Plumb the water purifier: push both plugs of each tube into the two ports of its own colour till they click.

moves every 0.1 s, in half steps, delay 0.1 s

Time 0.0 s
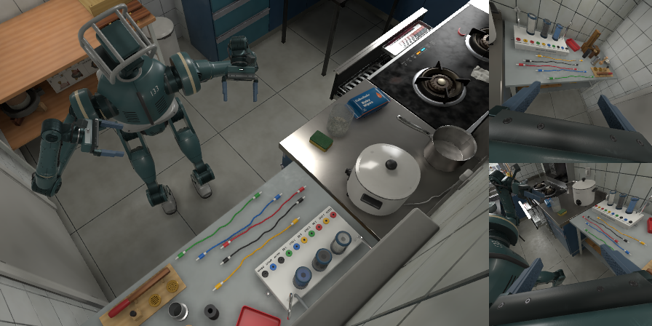C561 R379756418583554516520497402110e298791396 L481771472501551414406471482110e487808556

hold
R500494500 L500494500
R500480500e500480500 L500480500e500480500
R500464500e500464500 L500464500e499464501
R500454500e500454500 L500454500e500456500
R500454500e501454499 L500454500e501456499
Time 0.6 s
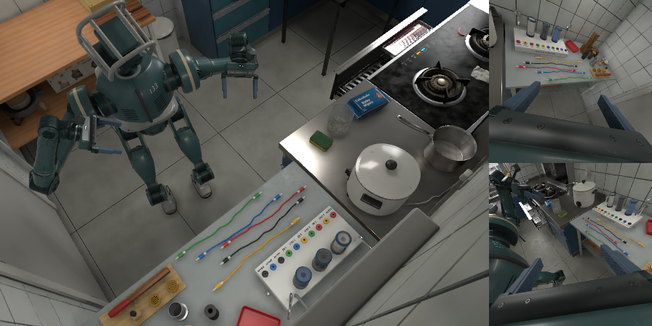C561 R379748418583554515520497402110e298785396 L481763472501551414406471482110e488801556

R500460500e499458501 L500460500e499460501
R500472500e496472502 L500474500e496472502
L500490500
hold
hold
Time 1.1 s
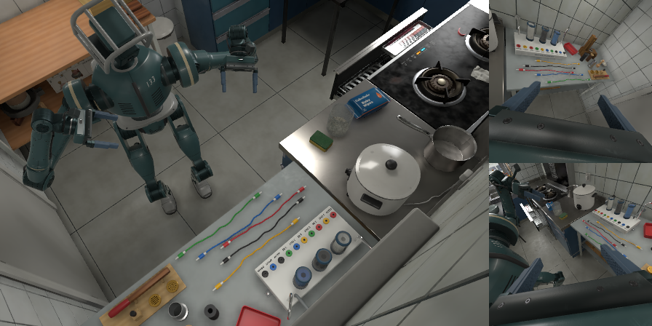C561 R379743418583554516520497402110e298778396 L481758472501551414406471482110e487795556

hold
hold
B501500501
B508503504
R500500500 B518507508
B530511514
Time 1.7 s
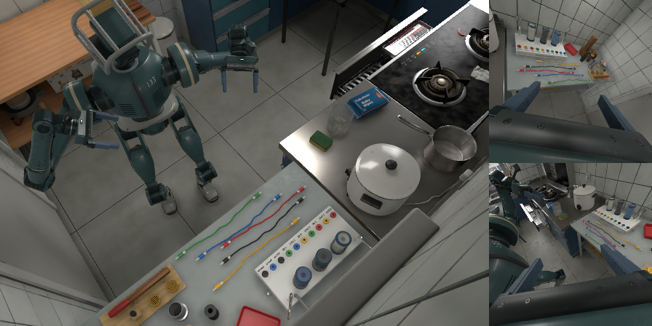C561 R384743415583554517522497402110e302778393 L485758470503551414406472480110e490795555

B541515519
B549518523
B554521525
B558523527
B560523529
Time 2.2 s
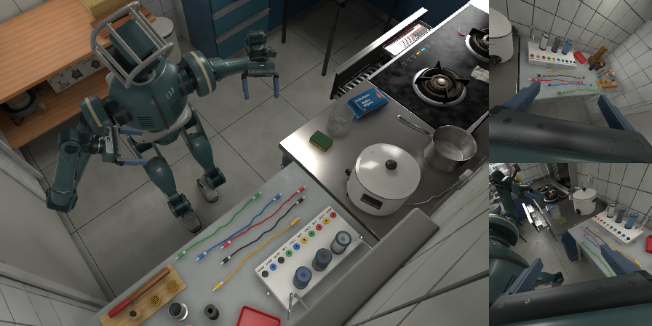C561 R412743399581554524530497405110e333778368 L508758462510551415408472473110e506795546

B559523528
B557522527
B552520525
B545517521
B535513516
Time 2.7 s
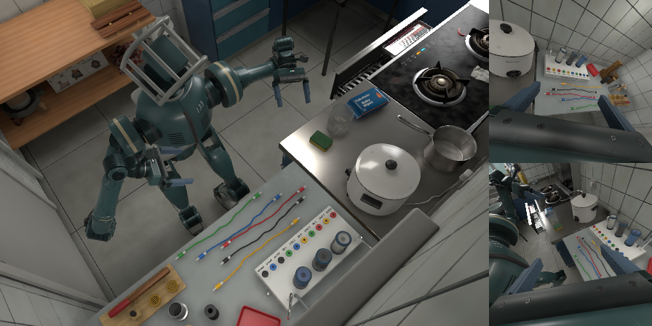C561 R446743382578554532539498408110e371778344 L536758454518551416411471464110e525795538

B525509512
B514505507
hold
hold
hold
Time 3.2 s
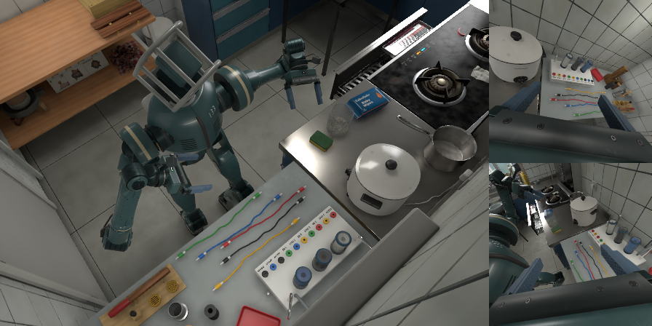C561 R454743379578554533541497409110e380778339 L542758453520551416412471462110e530795537

hold
hold
hold
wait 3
L500502497500502500500
L500504492e505502491
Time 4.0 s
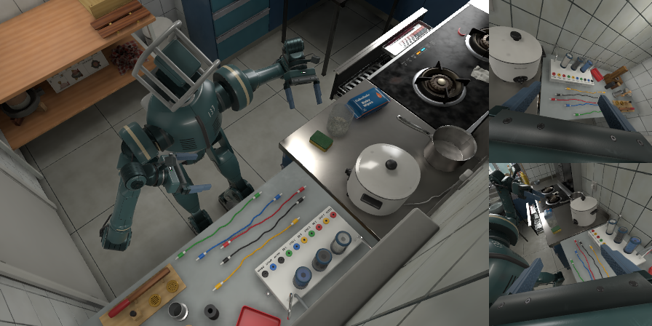C561 R454743379578554533541497409110e380778339 L542758453520551416412471462110e530795537

L499506489501504501500e507504493
L499508486501506501500e509502487
L501508484502506504500e509504490
L499510480502506504500e511504485
L496512478503508503500e513504482
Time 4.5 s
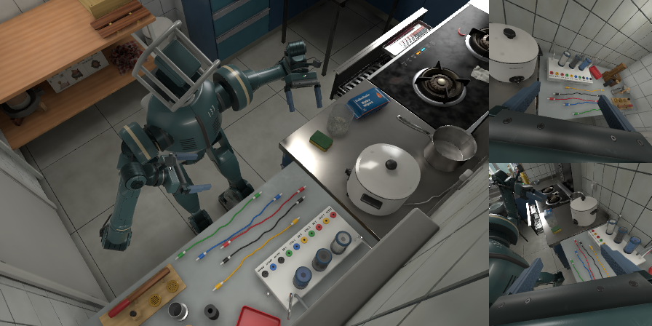C561 R454743379578554533541497409110e380778339 L542760449515553416411470465110e532796534

L496512475503510500500e515504478
L496514472504510501500e516504477
L496514469504512501500e517502475
L493516466504512501500e519502474
L491516465506512500500e520500472
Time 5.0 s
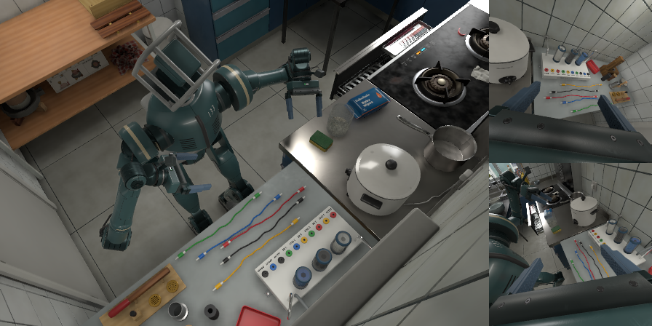C561 R454743379578554533541497409110e380778339 L541764442506556417408470473110e537797527

L490518464507514501500e520496469
L487518461508514500500e521494471
L485520460508514497500e521494468
L484520461508516497500e520492469
L484522461511516497500e521488465
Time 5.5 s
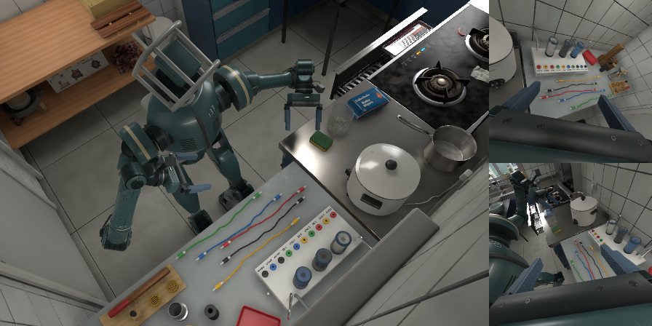C561 R454743379578554533541497409110e380778339 L537770430495563422405473485110e542795519

L484522461513514495500e522486464
L483522463512514492500e521482465
L483524465512514492500e518480471
L483526468514514491500e517478472
L484528470514514491500e516476474
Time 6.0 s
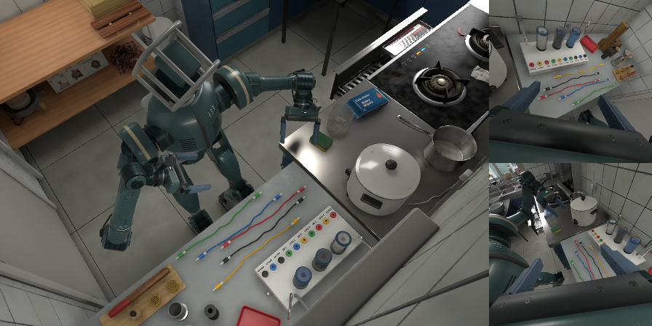C561 R454743379578554533541497409110e380778339 L533775421490572431402480493110e548789510

L487528472515512489500e516474474
L489528476515510489500e514474475
L492526479515510489500e513470477
L495528485516510488500e512468481
L498528487516508488500e511468483
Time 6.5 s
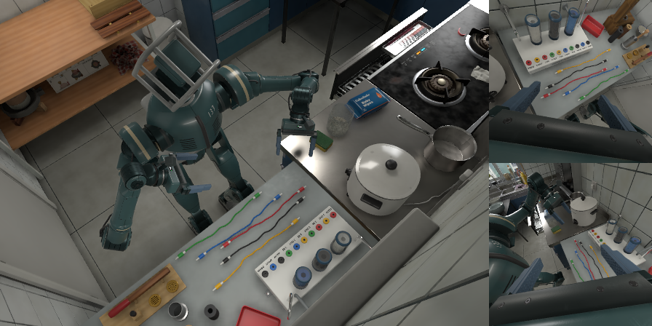C561 R454743379578554533541497409110e380778339 L530783414491582443400491502110e552782503

L501526490516506488500e509470481
L504524493515506487500e508470485
L507524495514504488500e505470488
L510524498514504488500e505474494
L510520501512504490500e502472491
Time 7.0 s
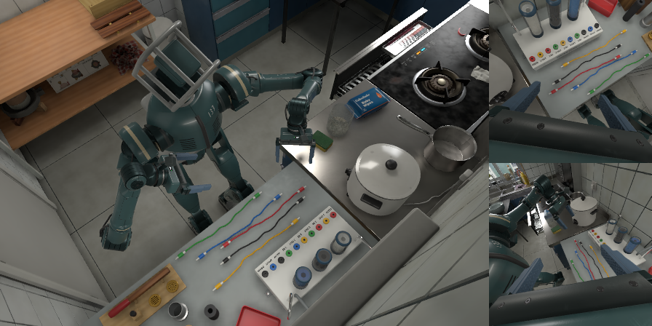C561 R454743379578554533541497409110e380778339 L531791412499590457400503507110e554774499

L511518502512502490500e502476491
L511516502511502491500e503480494
L511516502511500491500e503478494
L512512505508500491500e501480501
L510510504507500493500e501484499
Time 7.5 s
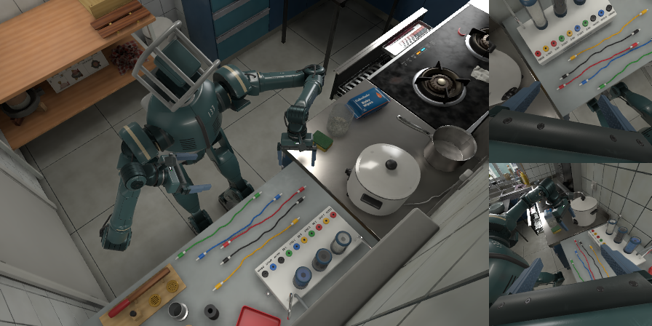C561 R454743379577554533541497409110e380778339 L534794413507594466401510509110e554768498

L507508504505500494500e501490499
L506506503504500496500e501494499
L506504503e501496499
L504502501503500500500e501498499
Le497496500
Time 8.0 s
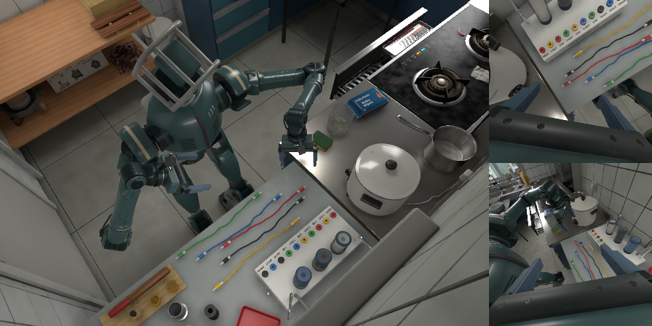C561 R454743379578554533541497409110e380778339 L536796413510595469401514509110e554766498

hold
hold
hold
R500508494497500503460 L498504496501502499460
R501520487495498509460 L498510490506504497460
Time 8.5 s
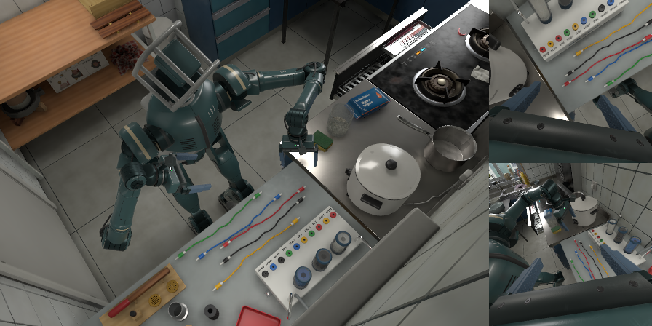C561 R454744379577555533541497409105e380778339 L536796413510595470401514510106e554766497

R502536477492498515460 L498520482513510495460
R503550470487498520460 L497528473520514493460
R502564459483498528460 L496536466525516490460
R502572453480498531460e489494501 L497538462526518489460
R501578452480496531460e475486501 L497540459526520489460
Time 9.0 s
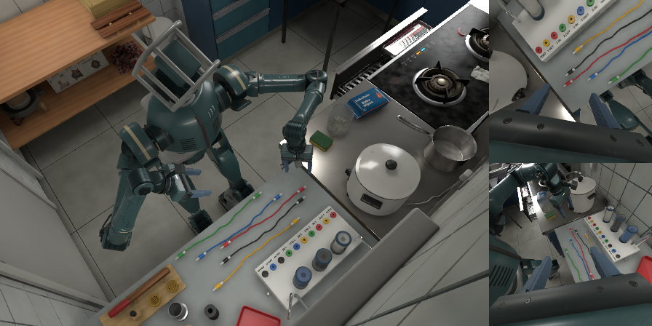C561 R455758370563573527544495410060e378779340 L535804406514598487405517526061e555767481

R501576452482496532500e473478500 L497540459526520489468
R501574452480496533500e490476499 L495540461528520490500e485498416
R502572450479496532500e499476499 L497538459529520489500e476482419
R502574450479496532500e499474499 L497540459529520489500e471476419
R499574450479498532500e500472497 L498538458526520489500e468476422
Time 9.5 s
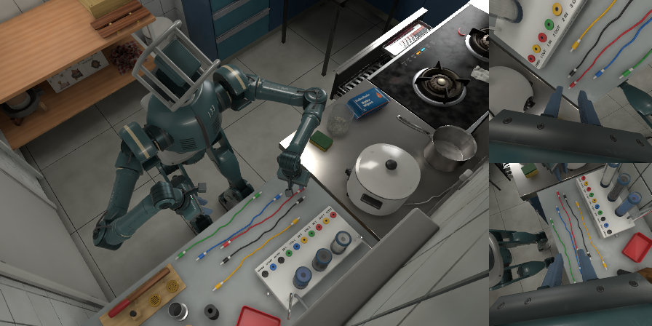C561 R455777358539591515549493413029e375772339 L535814396523597508413517545029e549764458

R499572450480498531500e506472497 L497538459526520489500e462486422
R499570450480496531500e514476497 L498540460528520487500e455490421
R502570450480496531500e520482496 L498540460528520487500e448496420
R502570450480496531500e531484496 L500542462528520490500
R502570450479496532500e534478496 L498544463528520490500e469512463
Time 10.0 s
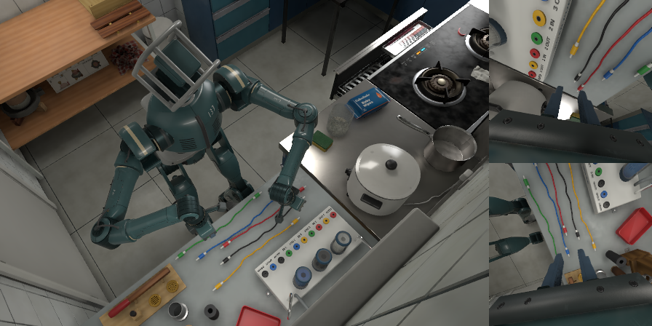C561 R455797344510599498554493416029e380767338 L534825384537589527424511565029e536763437

R500570449479496532500e541480497 L498546463526520489500e440532435
R499568450480496531500e547486499 L498546466524516489500
R499566450480496531500e547494499 L496548472520512493500
R500564449480496531500e551506500 L498552482513510495500
R503564446479496532500e561500504 L497552489506506497500
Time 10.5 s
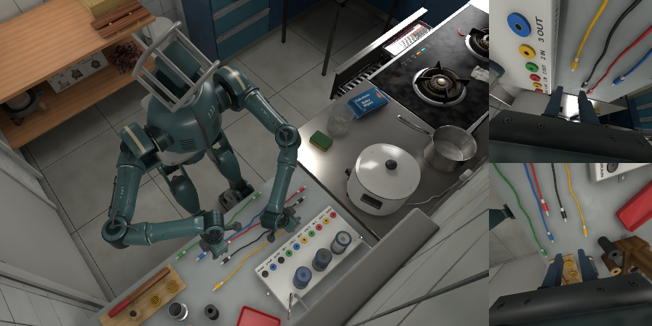C561 R454815330480596480559496420029e392764338 L533838376548578540435501576029e521772423

R503564443479496532500e564502507 L497552494
R506558440480496531500e564512510 L498544496500502500500
R505556447481496526500e560518511 L499530499
R504558457484498523500e554530514 L497520500
R506558470488498516500e545532513 L500508500
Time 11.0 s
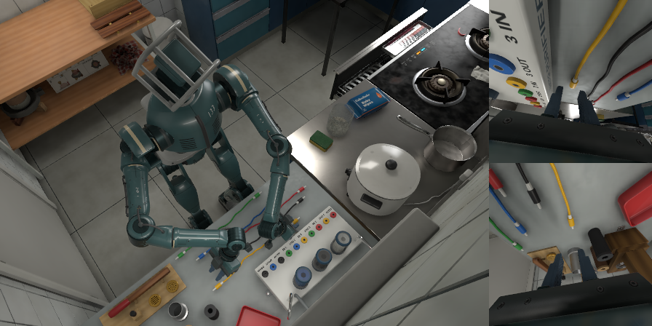C561 R455833314453580462563499422029e409768341 L533849375550577540437500578029e517780422

R505560483493498510500e535534513
R503554494 L500500500
R501548501
R503534503
R501520501
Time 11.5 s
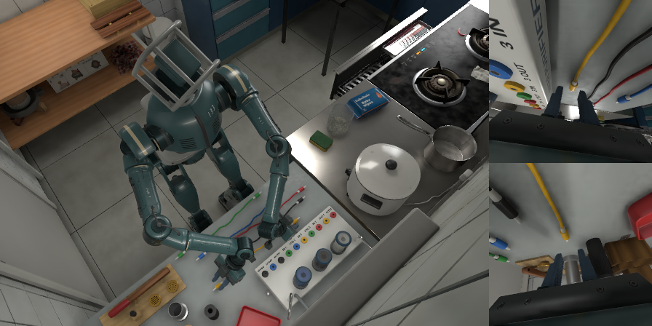C561 R456846312450576459563500423029e415775343 L533850375550577540437500578029e516780422

R501510501 L500500500
hold
hold
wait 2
R500506503 L500504503500498500500
R502512507 L502508507
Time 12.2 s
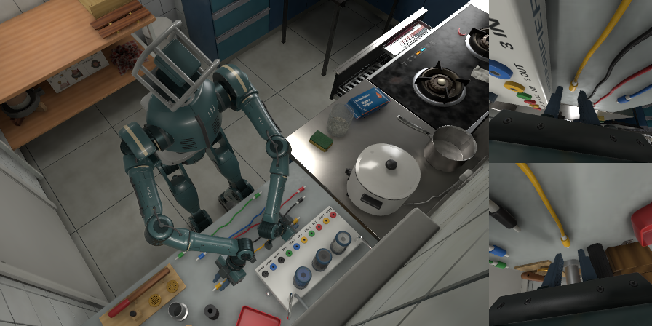C561 R456848312450577459563500423029e415776343 L533850375550577540437500578029e516780422

R503522508 L505514510500498500500
R502530507 L506518511500498500500
R499530504 L508520510
R497524500 L505518507
R496518499 L503514503
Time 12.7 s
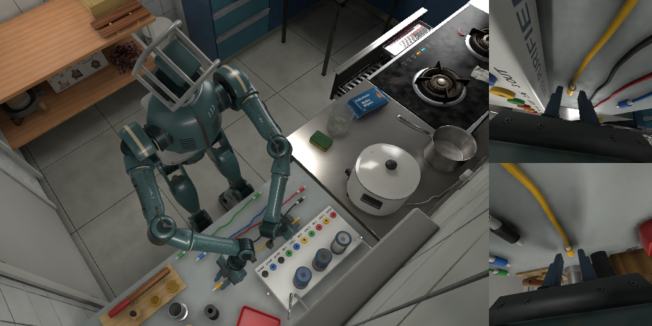C561 R456854314450576459563500423029e417780345 L534854377549577541436500577029e517782423

R499512499 L501510501
hold
R500500500
hold
hold
R500500500500502500471 L500500500500500500471
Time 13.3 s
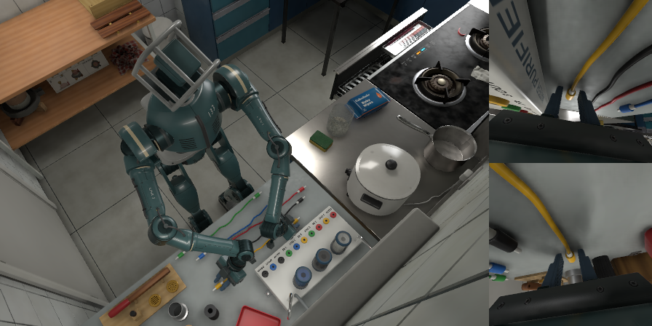C561 R456856313450577459563500423029e417781345 L534856378549577541436500577029e517783423

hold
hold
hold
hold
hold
